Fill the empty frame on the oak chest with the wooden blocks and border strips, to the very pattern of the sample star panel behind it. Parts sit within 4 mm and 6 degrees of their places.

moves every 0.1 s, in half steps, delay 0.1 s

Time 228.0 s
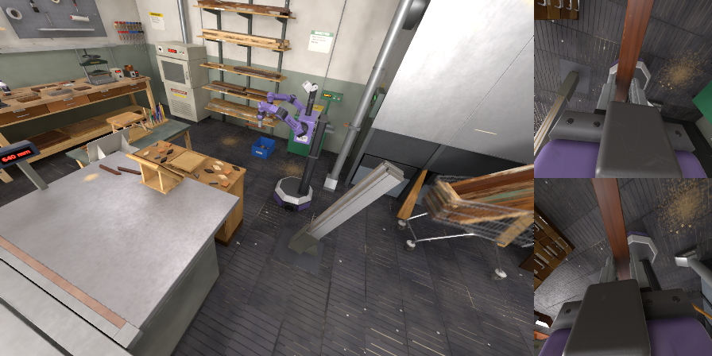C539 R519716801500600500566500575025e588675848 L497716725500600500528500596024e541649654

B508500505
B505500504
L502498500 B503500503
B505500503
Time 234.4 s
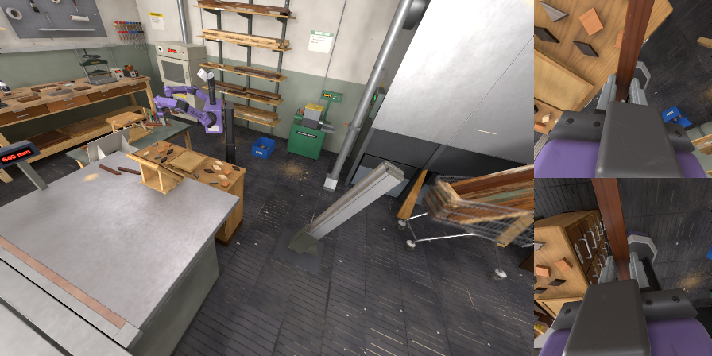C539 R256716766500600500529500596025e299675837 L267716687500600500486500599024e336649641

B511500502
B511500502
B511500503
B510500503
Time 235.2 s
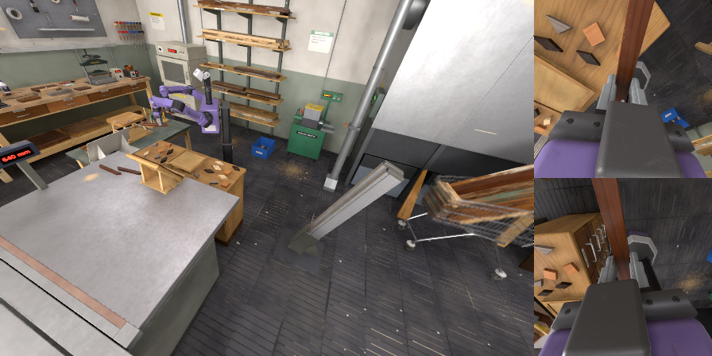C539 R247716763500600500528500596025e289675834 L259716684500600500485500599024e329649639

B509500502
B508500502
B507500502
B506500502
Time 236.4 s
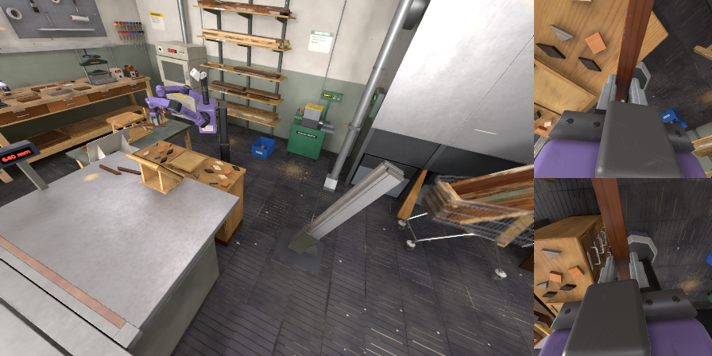C539 R240716760500600500526500596025e280675832 L253716682500600500483500599024e323649637

hold
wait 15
B500500499
B498500492
B495500479
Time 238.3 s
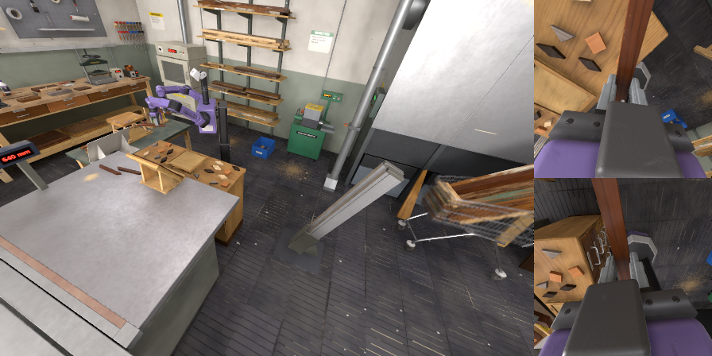C539 R240716760500600500526500596025e281675832 L253716682500600500483500599024e323649637

L501498502 B492500464
R502498507 B489500451
L502498507 B487501441
R503498505 L501498504 B485501433
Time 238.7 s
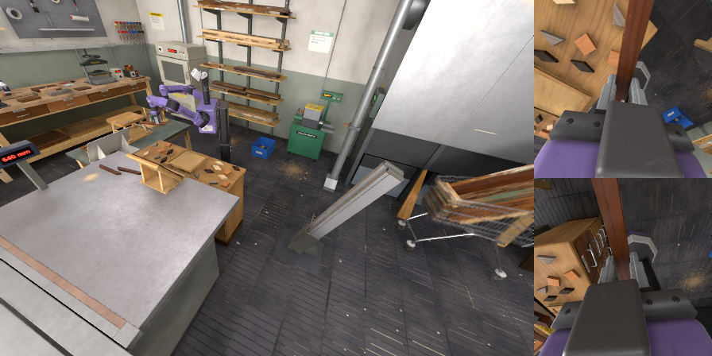C539 R245716773500600500535500594025e292675841 L251716693500600500493500600024e317649643

B483501428
B482501425
L502498500 B483501425
B484501427
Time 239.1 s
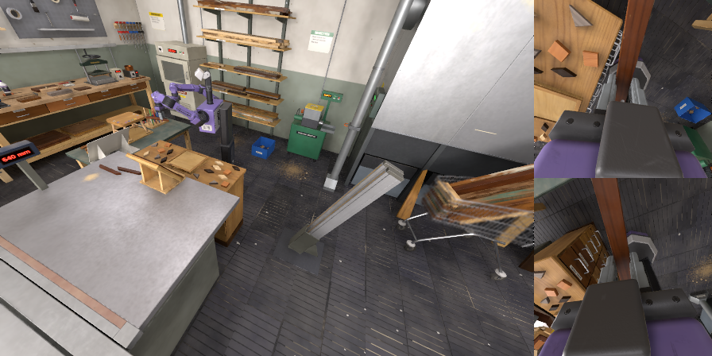C539 R261716799500600500554500584025e322675855 L250716720500600500514500599024e304649657

R500500500 B485501433
B486501441
L501500496 B489501452
B492500465
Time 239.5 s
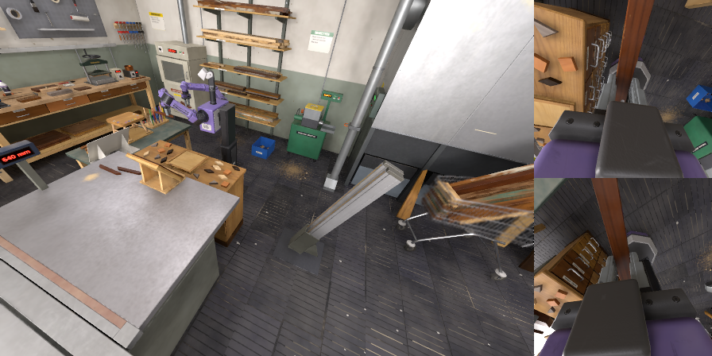C539 R282716821500600500570500571025e353675863 L255716746500600499533501594024e295649673

L499500496 B495500479
R495500497 B499500491
L497500495 B506500498
L497500497 B516500501
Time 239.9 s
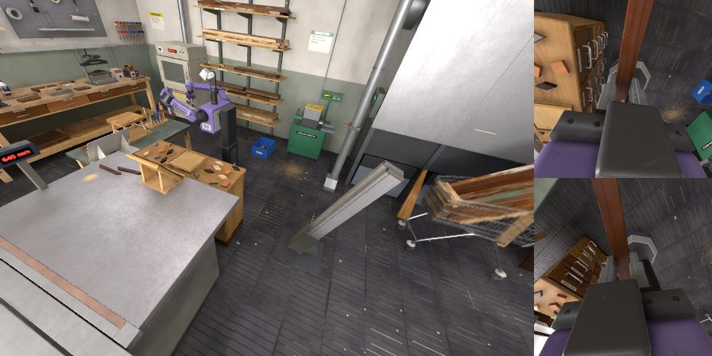C539 R291716827500600500575500566025e364675865 L259716754500600499540501592024e292649678

B527500501
B537500500
R493504502 B546500500
B554500500
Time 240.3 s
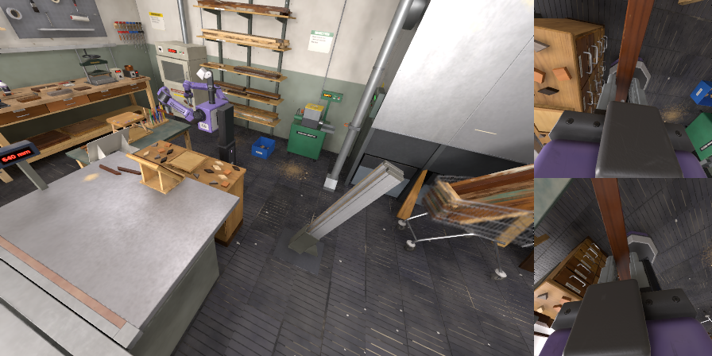C539 R281715830499600500575500566025e354675868 L249715757499600500540500592024e283649682

B561500500
B565500500
B568500500
B568500500
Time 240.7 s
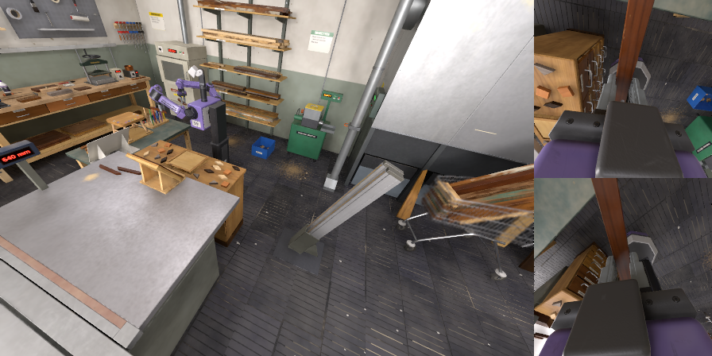C539 R257716840500600500575500566025e331675878 L226716767500600500540500592024e260649692

B568500501
B565500501
B561500501
B555500500
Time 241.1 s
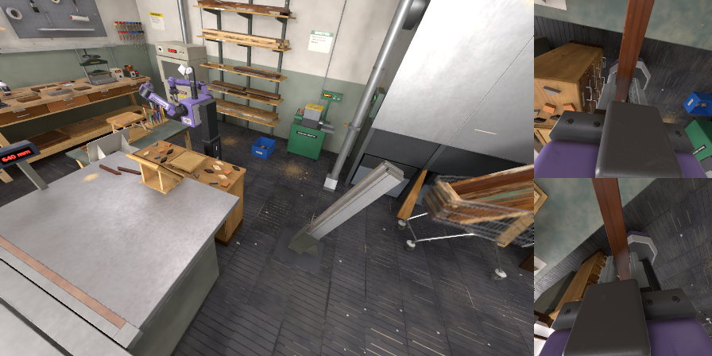C539 R230716852500600500575500566025e304675890 L199716779500600500540500592024e234649703

B547500500
B538500500
B528500500
B518500500
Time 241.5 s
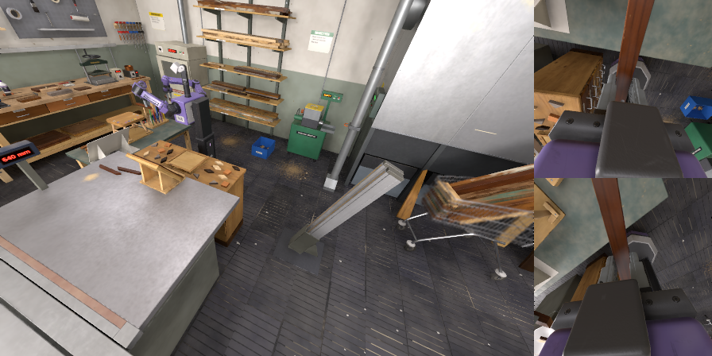C539 R211716860500600500575500566025e285675898 L179716787500600499540500592024e215649712

B508500501
B501500503
B499500506
B500500511
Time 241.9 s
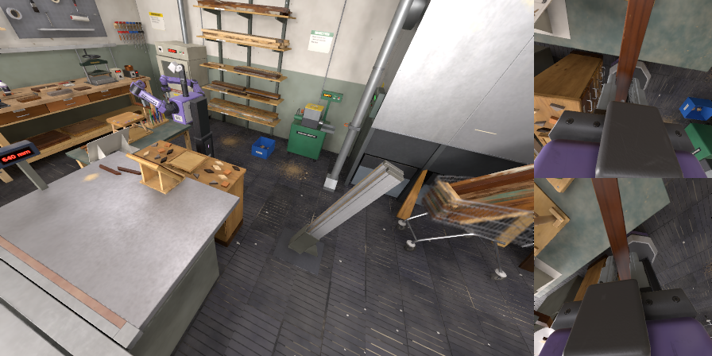C539 R207716862500600500575500567025e280675900 L175716789500600499540500592024e210649713

B500500515
B500500519
B500500523
L503498497 B500500528
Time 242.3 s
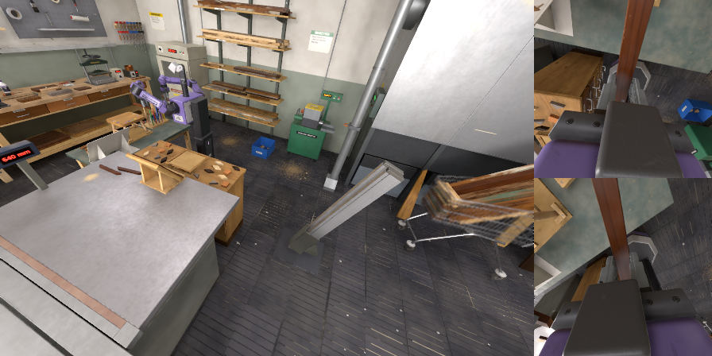C539 R204716858500600500572500570025e276675899 L175716784500600500536500593024e213649709

B500500532
R500498498 B500500535
B501500539
L498500500 B501500542
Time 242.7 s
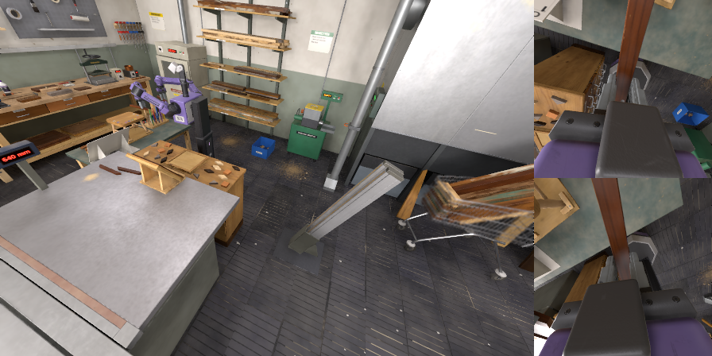C539 R197716848500600500565500576025e264675895 L175716771500600500527500596024e220649701

B500500546
B500500550
R500498498 B500500554
B500500557
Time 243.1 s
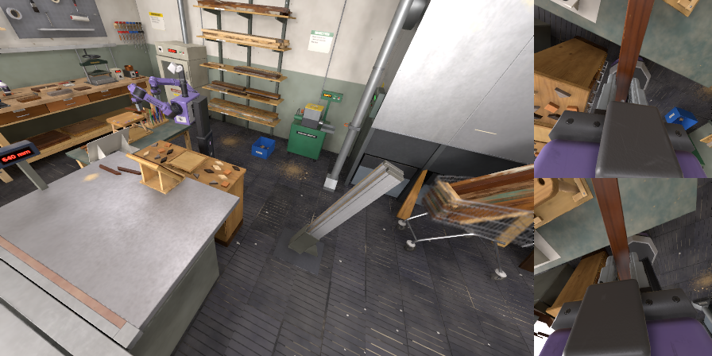C539 R188716832500600500554500584025e248675889 L177716754500600499514500599024e230649690

L500500498 B500500560
B501500564
B501500567
B500500569
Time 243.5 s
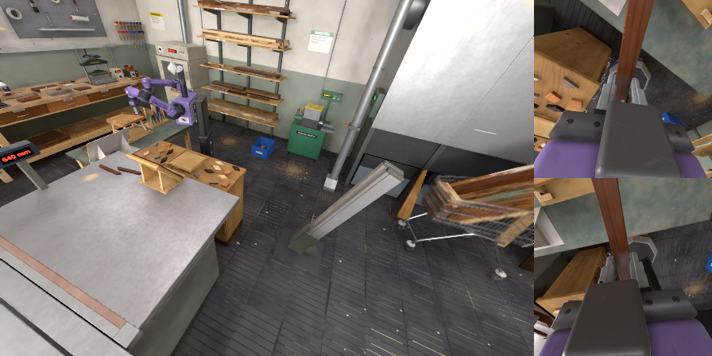C539 R179716810500600500539500592025e229675876 L182716731500600500496500600024e246649678

B500500571
R502498499 B500500574
B500500577
B500500579
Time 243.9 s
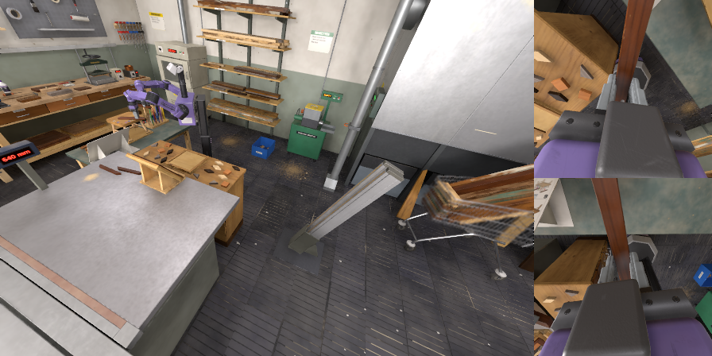C539 R174716782500600500518500598025e209675858 L195716706500600500475500597024e268649667

B501500580
L502498499 B501500582
B500500584
B500500586
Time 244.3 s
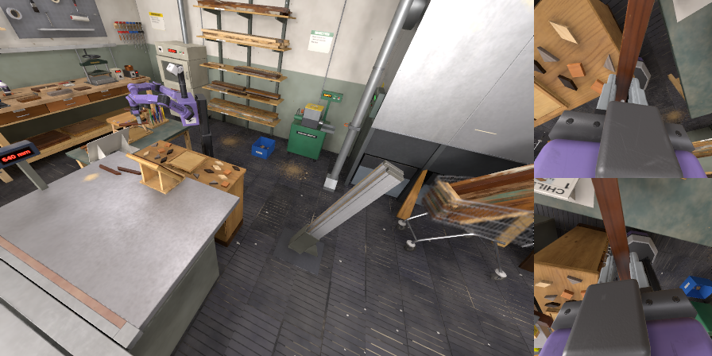C539 R176716751500600500494500600025e192675832 L214716681500600500453500588024e295649661

B500500587
B501500588
B501500588
B501500589
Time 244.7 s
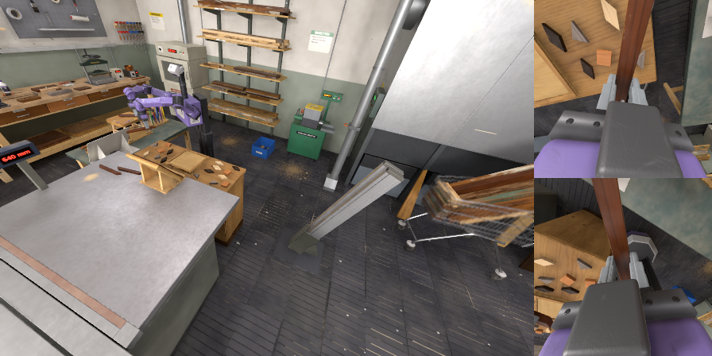C539 R187716719500600500469500595025e181675801 L241716661500600500432500573024e324649662

B500500590
B500500590
B500500590
B500500589
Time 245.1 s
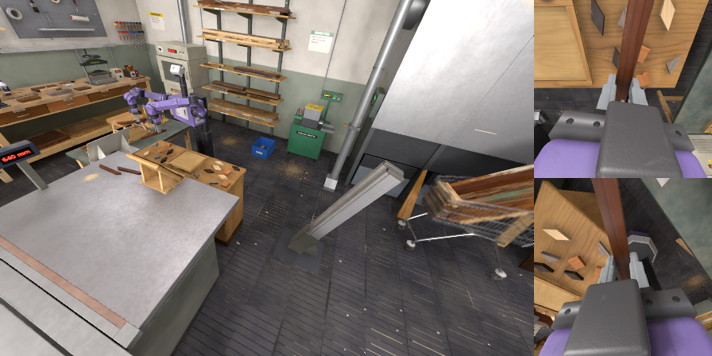C539 R206716689500600500445500584025e179675767 L273716647500600500415500553024e353649671

B501500589
B501500588
B501500588
B500500587
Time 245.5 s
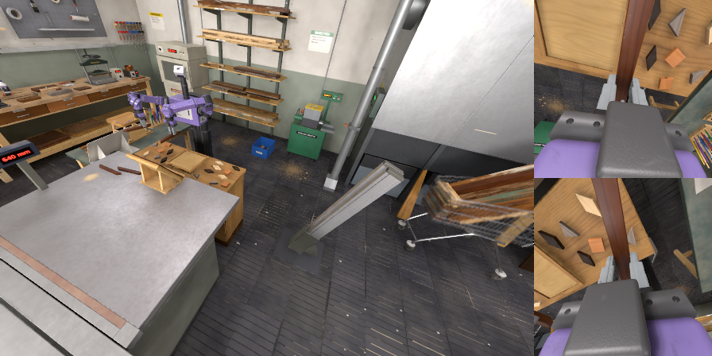C539 R232716666500600500425500566025e185675734 L308716643500600500404500529024e379649687

B500500585
B500500583
B500500582
B501500581
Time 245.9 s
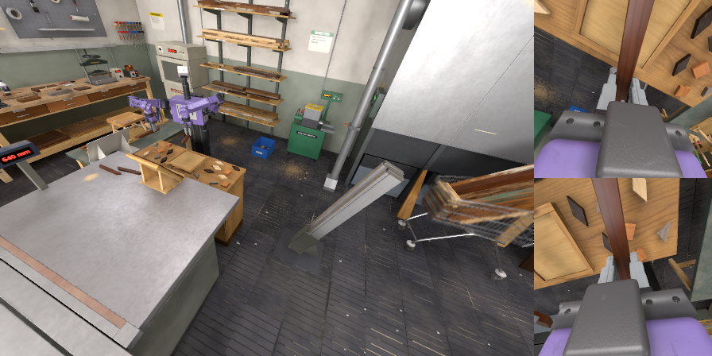C539 R261716651500600500411500545025e199675705 L341716648500600500400500504024e398649708

B501500578
B500500576
B500500573
B500500571
